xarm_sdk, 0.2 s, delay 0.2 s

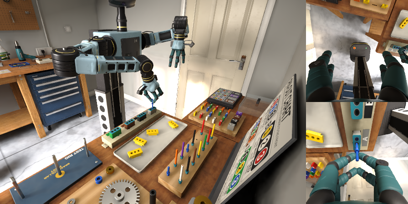R 381 -167 112, 6 39 -92, -98 18 2, 1, tips 19 -8 131, 19 9 132, -19 5 124, -19 -5 124. L 408 68 262, 0 0 -100, 0 -100 0, 112, tips 19 66 131, 19 -66 131, -19 -66 131, -19 66 131. Base. Camera 738 -850 482, -42 78 -46, 88 48 2
right.set_servo_cartesian([380.7, -167.1, 111.9, 178.9, 23.4, -101.1])
right.set_gripper_position(11)
right.move_thumb(18.6, -8.4, 131.1)
right.move_index(18.6, 9.2, 131.6)
right.move_middle(-18.6, 5.0, 124.2)
right.move_ring(-18.6, -5.2, 124.2)
left.set_servo_cartesian([407.6, 68.5, 261.6, -179.9, 0.1, 0.0])
left.set_gripper_position(850)
left.move_thumb(18.5, 66.1, 131.0)
left.move_index(18.6, -66.1, 131.0)
left.move_middle(-18.6, -66.1, 131.0)
left.move_ring(-18.6, 66.1, 131.0)
base.move(0.0, 0.0, 0.0)

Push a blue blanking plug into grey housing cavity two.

right.set_servo_cartesian([380.9, -167.0, 90.8, 178.6, 23.9, -101.1])
right.set_gripper_position(1)
right.move_thumb(18.5, -8.1, 131.9)
right.move_index(18.6, 8.1, 131.5)
right.move_middle(-18.6, -13.0, 111.2)
right.move_ring(-18.6, 12.8, 111.1)
left.set_servo_cartesian([407.4, 68.7, 261.6, -179.9, 0.1, 0.0])
